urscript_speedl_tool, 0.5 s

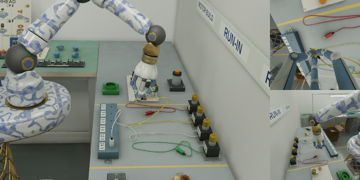R 42 636 1100, -19 98 -7, 79 11 -60, 8, tips 0 -9 145, 11 5 145, -13 5 145. Base. Camera 734, 2 48 88, 100 -4 0

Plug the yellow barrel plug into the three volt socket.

speedl(in_tool([-0.032, -0.072, -0.025, -0.54, -0.08, 0.44]), a=5)
rq_move(255)
set_thumb([0.000, 0.000, 0.000])
set_index([0.000, 0.000, 0.000])
set_middle([0.000, 0.002, 0.000])
set_base([0.000, 0.000, 0.000])
